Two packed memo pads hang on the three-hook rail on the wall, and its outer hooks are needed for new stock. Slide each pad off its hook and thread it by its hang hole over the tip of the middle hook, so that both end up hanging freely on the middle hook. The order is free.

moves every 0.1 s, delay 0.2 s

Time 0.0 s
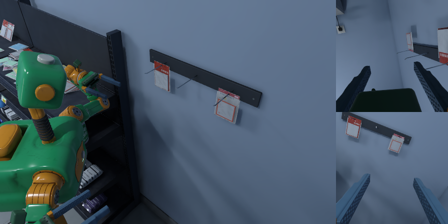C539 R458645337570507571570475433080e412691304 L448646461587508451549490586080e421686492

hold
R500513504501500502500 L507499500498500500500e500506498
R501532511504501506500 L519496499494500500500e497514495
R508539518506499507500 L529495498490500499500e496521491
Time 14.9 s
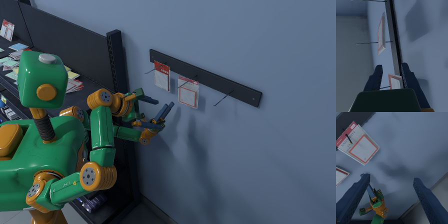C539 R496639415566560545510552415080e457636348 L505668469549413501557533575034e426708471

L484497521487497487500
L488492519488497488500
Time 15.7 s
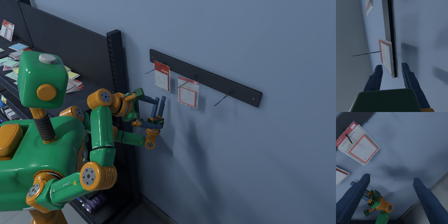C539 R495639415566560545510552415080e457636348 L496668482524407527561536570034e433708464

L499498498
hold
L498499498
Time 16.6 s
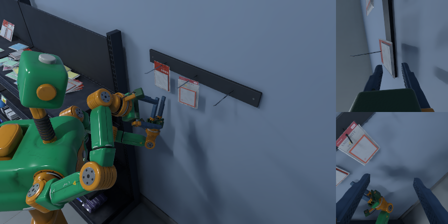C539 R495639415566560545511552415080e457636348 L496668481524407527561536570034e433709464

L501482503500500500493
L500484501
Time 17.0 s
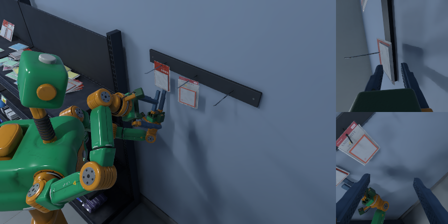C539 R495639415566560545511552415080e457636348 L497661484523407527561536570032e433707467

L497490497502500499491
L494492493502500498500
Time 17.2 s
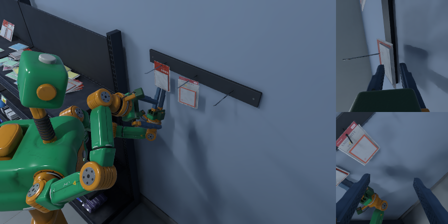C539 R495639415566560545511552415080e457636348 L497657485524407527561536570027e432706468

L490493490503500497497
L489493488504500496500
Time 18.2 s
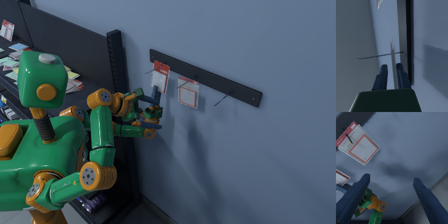C539 R495639415566560545511552415080e457636348 L493652480518404521563528573015e431706470

hold
hold
L493499493499500500500
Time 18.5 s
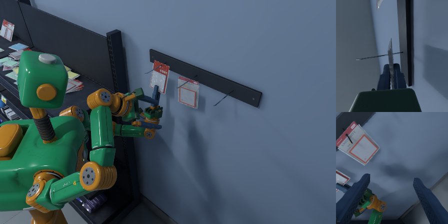C539 R495639415566560545511552415080e457636348 L493651480518404521563528573005e431706470

L487499487498500501500
L481499480498500502500
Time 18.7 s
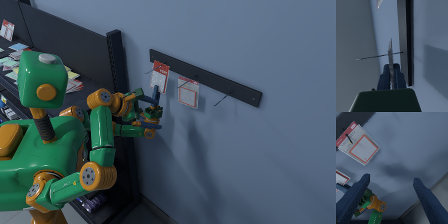C539 R495639415566560545511552415080e457636348 L493651480518404521563528573005e431706470

L478498476498500502500e481514492
L476498474497500502500
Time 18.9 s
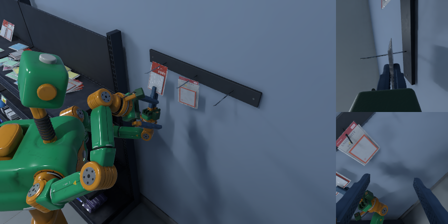C539 R496639415566560545510552415080e457636348 L490651476520405523562531572005e428708469

L476499475497500501500
L479499478498500501500
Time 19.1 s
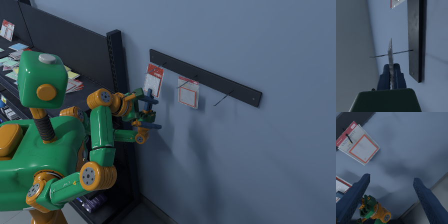C539 R495639415566560545510552415080e457636348 L487651472522406525562533571005e424711468

L482498482499500500500
L485497486
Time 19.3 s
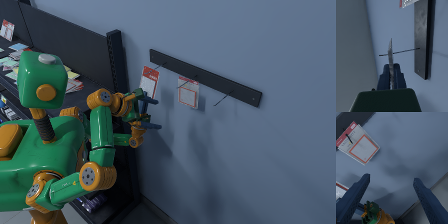C539 R495639415566560545510552415080e457636348 L481651466524407528561537570005e419714465

L487495488500500499500
L488493489
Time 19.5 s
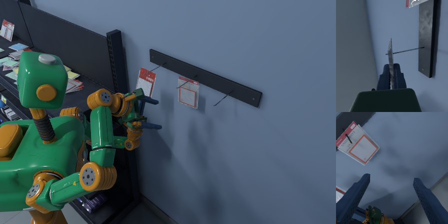C539 R496639415566560545510552415080e457636348 L478650462525408528561538570005e416716463

L489494488
L497496484
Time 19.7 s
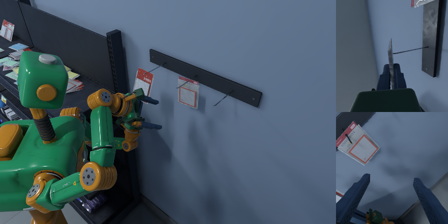C539 R496639415566560545510552415080e457636348 L476649460526408528561538570005e415716462

L508498479
L521499472
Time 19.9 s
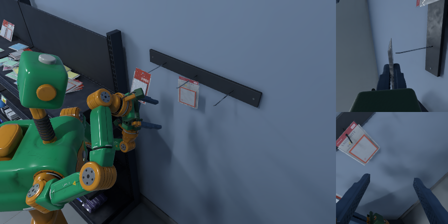C539 R495639415566560545511552415080e457636348 L474648457525408529561538570005e414717461

L531499467
L537499464
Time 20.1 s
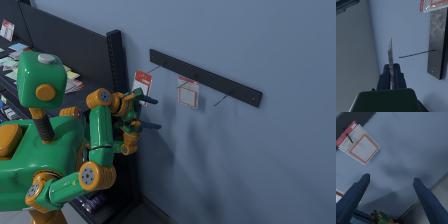C539 R495639415566560545511552415080e457636349 L477648452524407529561538570005e418717458

L539499464
L536499468
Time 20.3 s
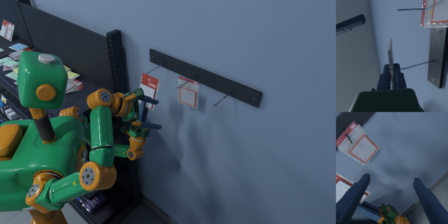C539 R496639415566560545510552415080e457636349 L485648445523407529561537570005e425716452

L532499474
L526499482
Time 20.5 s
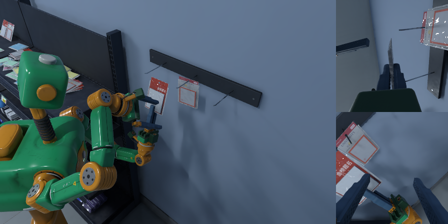C539 R496639415566560545510552415080e457636349 L493648438523407529561537570005e433713445

L519500490
L510501496
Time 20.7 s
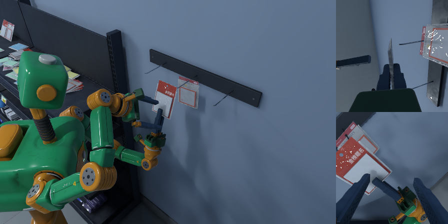C539 R496639414566560545510552415080e457636349 L500648433523407529561537570005e440708440

L503500499
hold
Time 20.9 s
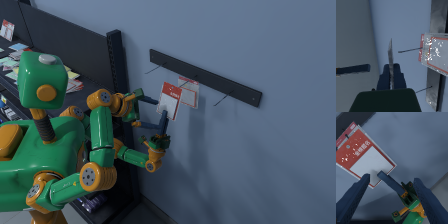C539 R496639414566560545510552415080e457636348 L504648431524407529561537570005e443705437

hold
hold
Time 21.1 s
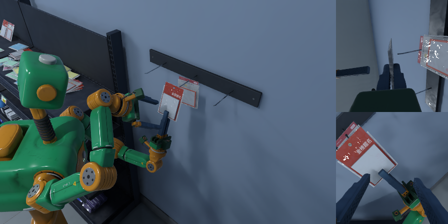C539 R495639415566560545510552415080e457636348 L504648431525407529561538570005e444704437

hold
L499500501
L498500502
hold
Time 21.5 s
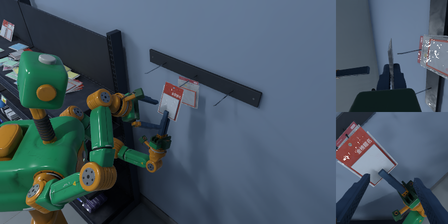C539 R495639415566560545511552415080e457636348 L504648431525407529561538570005e444704437

hold
hold
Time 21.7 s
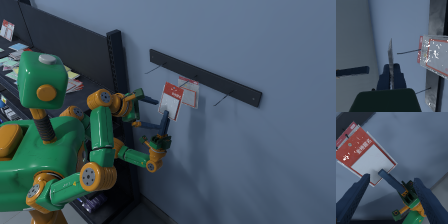C539 R496639414566560545510552415080e457636348 L504648431525407529561538570005e444704437

hold
L501501501
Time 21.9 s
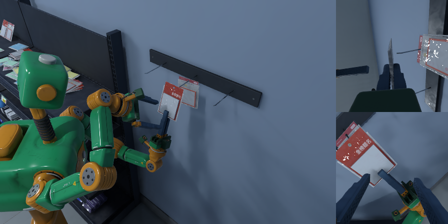C539 R495639415566560545511552415080e457636348 L504648431525407529561538570005e444704437

L503503502
L503503502
L502501503
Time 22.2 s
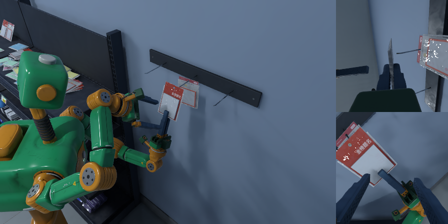C539 R495639415566560545511552415080e457636348 L504648431525407529561538570005e444704437

L501501503
L501501503
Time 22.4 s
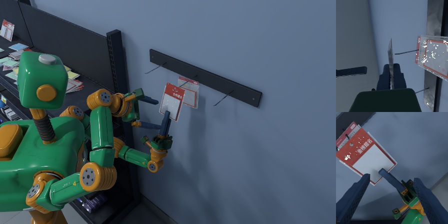C539 R496639415566560545511552415080e457636348 L506649432525407529561538570005e445703437

L501502503
L502502504
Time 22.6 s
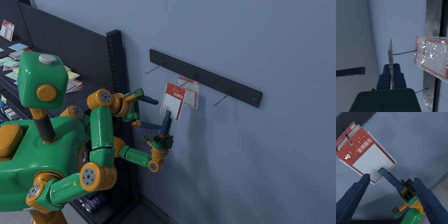C539 R496639415566560545510552415080e457636348 L506650433525407529561538570005e445703437

L503502505
L504501506
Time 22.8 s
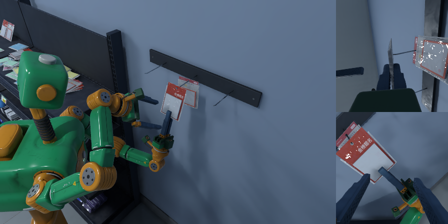C539 R495639415566560545511552415080e457636348 L507650433525407529561538570005e446702437

L502501504
hold
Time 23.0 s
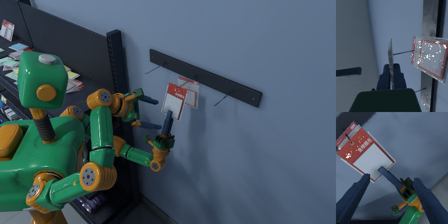C539 R495639415566560545511552415080e457636348 L508650434525407529561538570005e446702437

L498499500
L498499500
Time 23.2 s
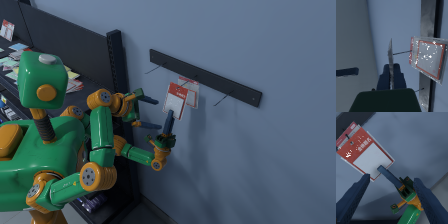C539 R496639415566560545511552415080e457636348 L509651435525407529561538570005e447701438

L499499501
L505499508499500501500
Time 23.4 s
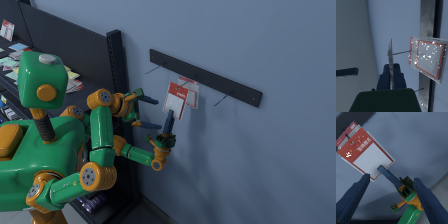C539 R495639415566560545511552415080e457636348 L509651436525408529561538570005e447701438

L511499514498500502500
L510500512
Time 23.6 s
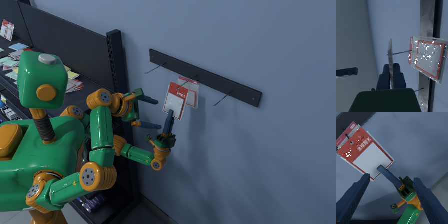C539 R495639415566560545511552415080e457636348 L509651436525408529561538570005e447701438

L505500507499500501512
L502499503
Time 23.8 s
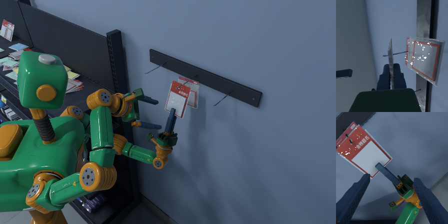C539 R495639414566560545511552415080e457636348 L512651439526408530560539569005e448699438

L501500503499500501508
L503503506497500503500
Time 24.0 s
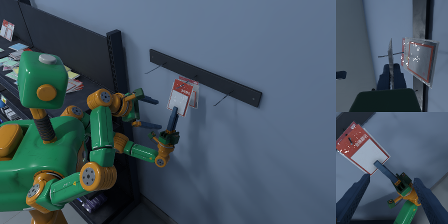C539 R495639415566560545511552415080e457636348 L513651440526408530560540569005e449698438

L507506510495500505505
L509507512493500506500
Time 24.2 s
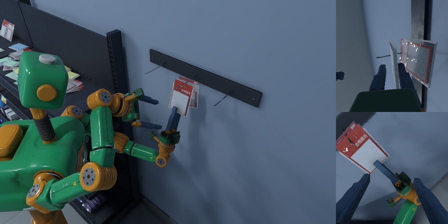C539 R496639415566560545510552415080e457636348 L514651441526409531560541569021e450697438

L509507512493500506500
L507508510494500506500
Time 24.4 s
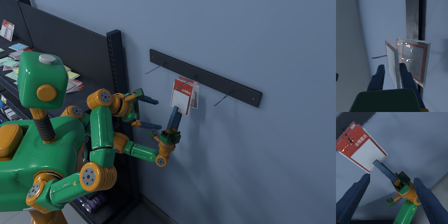C539 R495639415566560545511552415080e457636348 L515652443529410533559544568026e450697438

L504510507496500505496
L500514502
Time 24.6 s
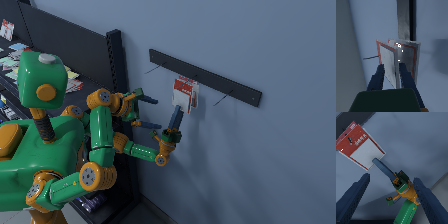C539 R495639415566560545511552415080e457636348 L517654445532413538557550565026e450697438

L495519497499500501500
L488522492499500500500
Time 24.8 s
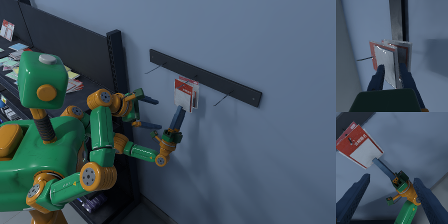C539 R495639415566560545511552415080e457636348 L519656448537417542554556563026e449698438

L482525488
L472525483
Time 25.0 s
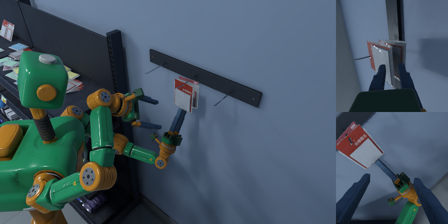C539 R495639415566560545510552415080e457636348 L519661447537418542554557563022e449698436

L463523480500500499540
L457519480500500499540
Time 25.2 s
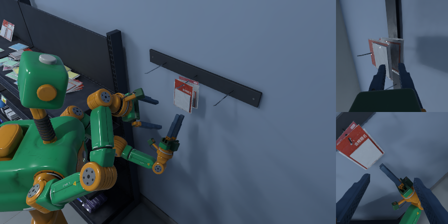C539 R496639415566560545510552415080e457636348 L516667445537418543554557562022e447700435

L457514482500500499540
L464508486500500499525
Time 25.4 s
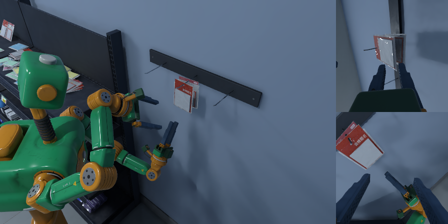C539 R496639415566560545510552415080e457636348 L508672440538418543554557562033e441706434

L474504490
L485502495
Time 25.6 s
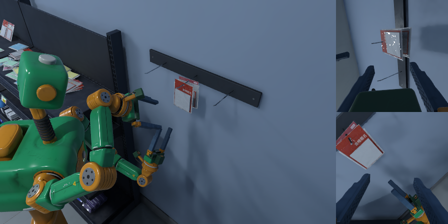C539 R495639415566560545511552415080e457636348 L499676435538418543554557562073e434712434

L495500499
hold
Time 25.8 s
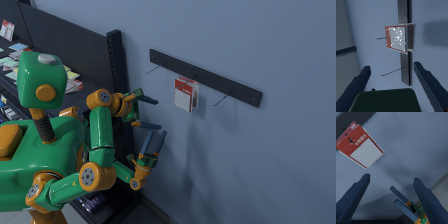C539 R495639415566560545511552415080e457636348 L494677433538418543554558562080e429714434

hold
hold
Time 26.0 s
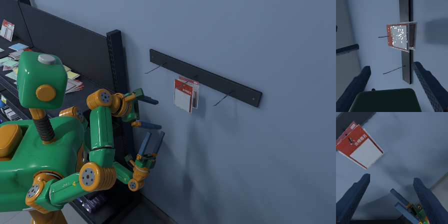C539 R495639414566560545511552415080e457636348 L493677432538418543554557562080e429714434

hold
hold
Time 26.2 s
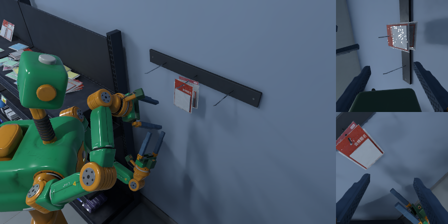C539 R496639415566560545510552415080e457636348 L493677433538418543554557562080e429714434

hold
hold
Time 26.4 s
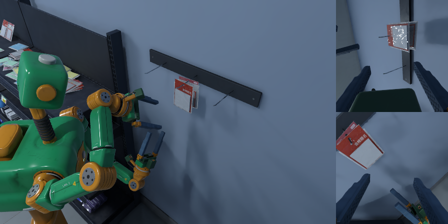C539 R495639415566560545511552415080e457636348 L493677432537418542554557562080e429714434

hold
hold
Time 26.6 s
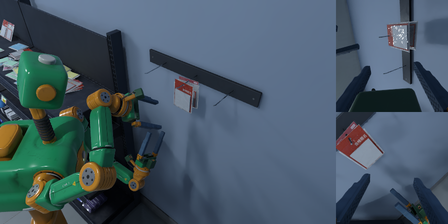C539 R495639414566560545511552415080e457636348 L493677432537418542554557562080e429714434

hold
hold
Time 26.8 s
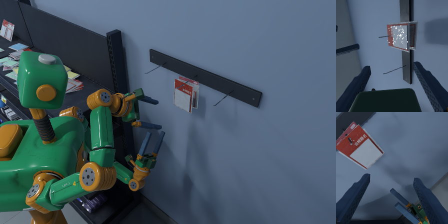C539 R495639415566560545511552415080e457636348 L493677432537418542554557562080e429714434

done
